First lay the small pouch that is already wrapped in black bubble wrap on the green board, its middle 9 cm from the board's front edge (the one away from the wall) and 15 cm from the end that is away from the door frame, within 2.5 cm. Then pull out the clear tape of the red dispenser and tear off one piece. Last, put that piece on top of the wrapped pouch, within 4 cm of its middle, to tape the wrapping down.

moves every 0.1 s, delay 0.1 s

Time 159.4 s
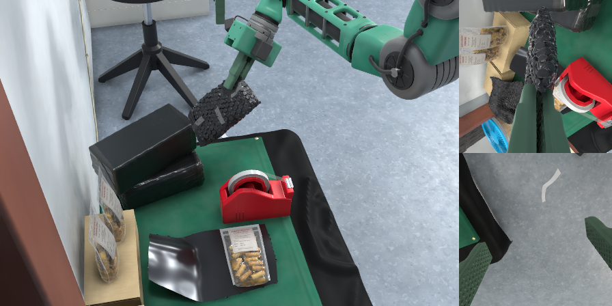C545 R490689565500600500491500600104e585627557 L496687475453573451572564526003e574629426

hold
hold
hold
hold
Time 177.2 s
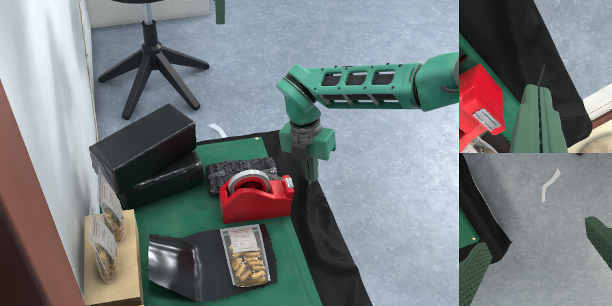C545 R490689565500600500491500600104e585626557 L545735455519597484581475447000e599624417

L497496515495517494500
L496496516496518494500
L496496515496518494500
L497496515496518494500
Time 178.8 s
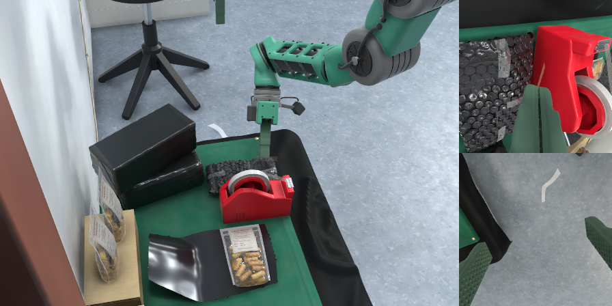C545 R490689565500600500491500600104e585626557 L516736471494575434498433425000e563637444

L471505505491517500500
L474505505492515500500
L480506503494512500500
L487510500496509501500
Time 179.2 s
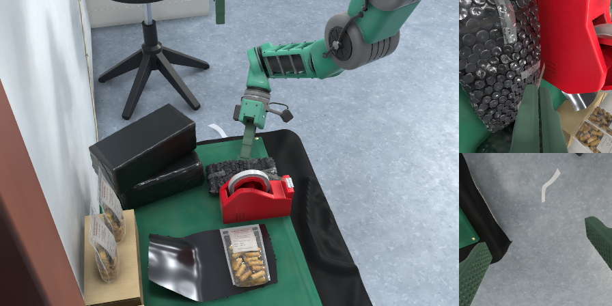C545 R490689565500600500491500600104e585626557 L505738473479566428482425437000e556637455

L493513497497507501500
L496513496498505501500
L498511497499503501500
hold
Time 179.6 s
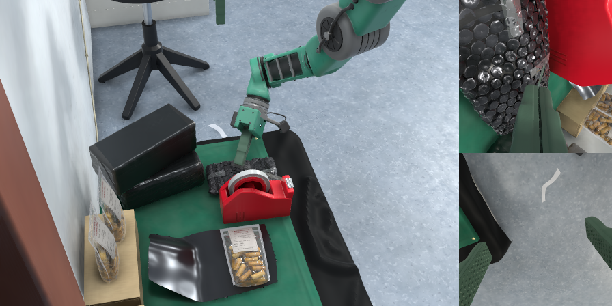C545 R490689565500600500491500600104e585626557 L502743471471562427477421442000e553636461

L500502500500501500500
L500500500
hold
L500500500500500500510
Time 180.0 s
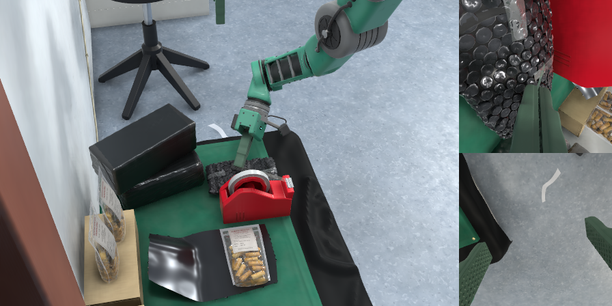C545 R490689565500600500491500600104e585626557 L501744471470562427477421443000e553635462

L500500500500500500508
hold
hold
hold
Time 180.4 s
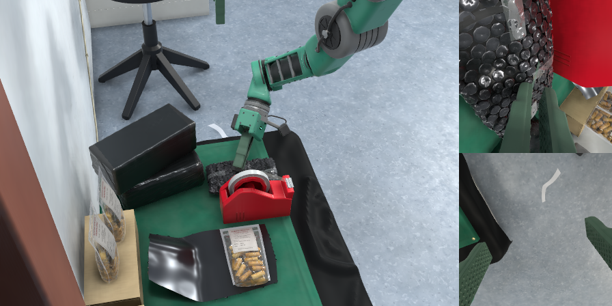C545 R490689565500600500491500600104e585626557 L501744471470562427477421443014e553636462

L500500500
hold
L501498504
L504495509
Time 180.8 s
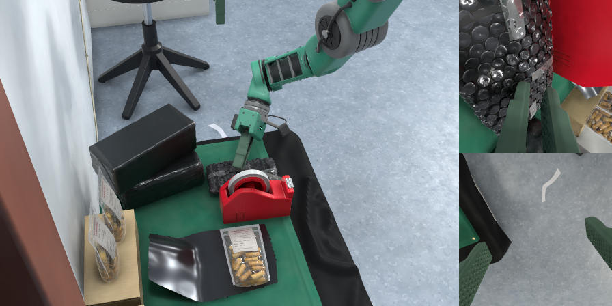C545 R490689565500600500491500600104e585626557 L501744471470562427477421443014e553636462

L505492512
L505490512500500500536
L505484511
L504476510
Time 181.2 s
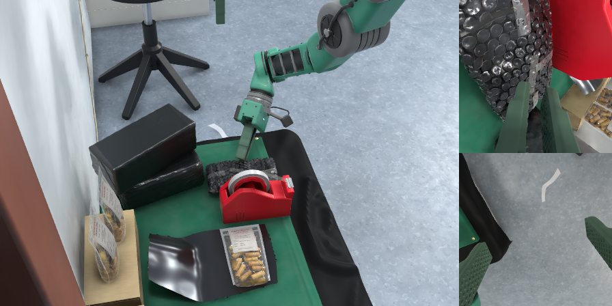C545 R490689565500600500491500600104e585626557 L503740476470562427477421443014e554635462

L505468511
L506462512
L505459513
L505461512
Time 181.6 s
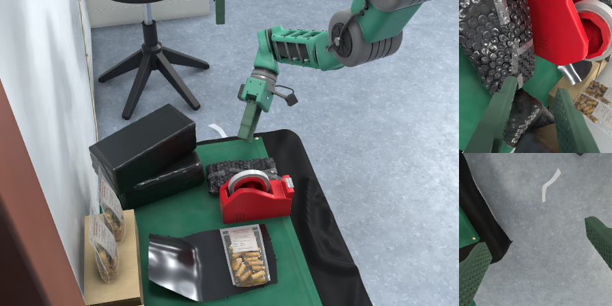C545 R490689565500600500491500600104e585626557 L506726481470562428476422443042e558636456

L504469509
L502478506
L501488503
hold
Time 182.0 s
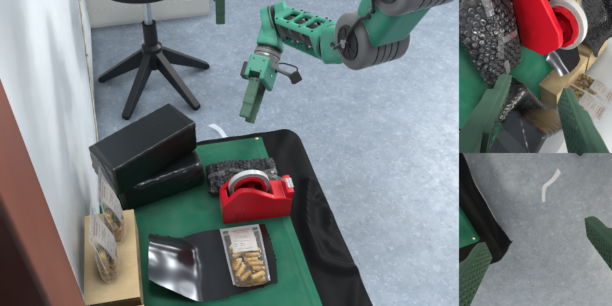C545 R490689565500600500491500600104e585626557 L507715485470562428476422443050e560635452

L500500500
hold
hold
hold
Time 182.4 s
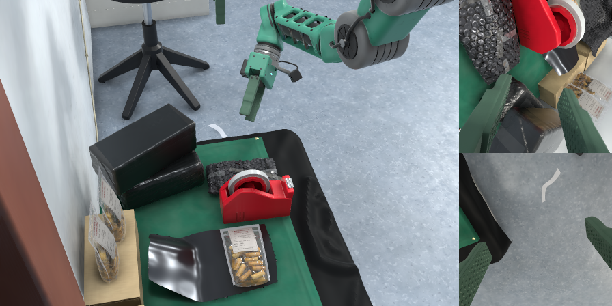C545 R490689565500600500491500600104e585626557 L507714485470562427477421443050e560635452

hold
hold
hold
hold
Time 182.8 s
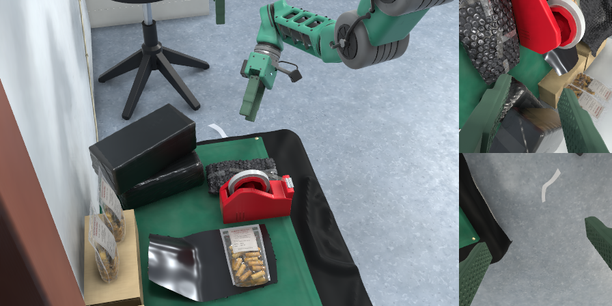C545 R490689565500600500491500600104e585626557 L507714485470562427477421443050e560635452

hold
hold
hold
hold
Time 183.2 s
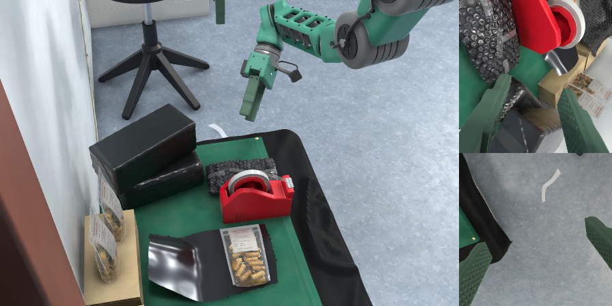C545 R490689565500600500491500600104e585626557 L507714485470562427477421443050e560635452

done
